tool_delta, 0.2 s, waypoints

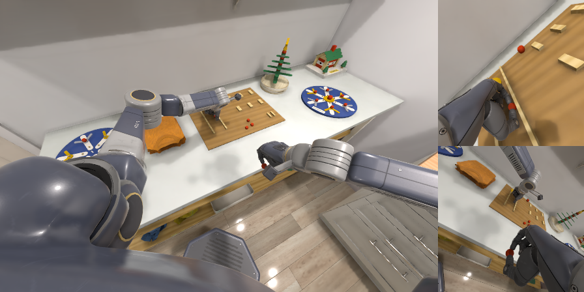R 159 451 249, 0 100 0, -34 0 94, 5, tips 18 32 107, 18 60 108, 6 46 63, -10 43 56, -22 42 51. L -25 573 632, 0 100 0, 38 0 -93, 5, tips 19 -32 107, 18 -60 108, 7 -44 65, -10 -41 58, -22 -41 53. Base. Head 20 53. Camera 584, 0 80 60, 100 0 0

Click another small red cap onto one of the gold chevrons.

R501500500500500500495t500503498i501494496m500499501r500500500l501499501 L501500491500500500495t500497497i501507497m500500498r500500499l500500499 B500500500 E499500
